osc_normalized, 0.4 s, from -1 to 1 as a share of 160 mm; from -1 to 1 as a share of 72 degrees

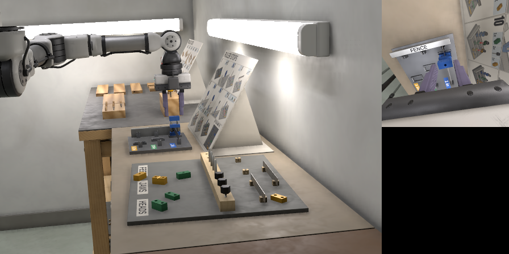R 678 383 93, 0 0 -100, 100 -1 0, 36. Base. Camera 511 -1314 404, 12 97 -21, 99 -14 -5

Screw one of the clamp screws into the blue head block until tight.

[0.028, -0.299, 0.056, -0.001, 0.001, -0.037, 0.45, 0.000, 0.000, 0.000]
